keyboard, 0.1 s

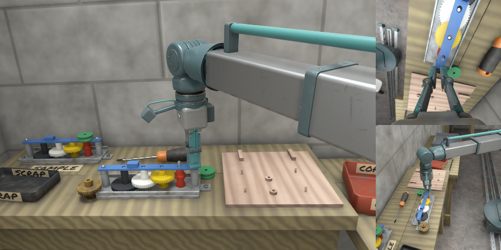R -3 315 620, 0 100 0, -25 0 97, 8. Base. Camera 381, -2 35 94, 100 5 0

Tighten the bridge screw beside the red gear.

> x8
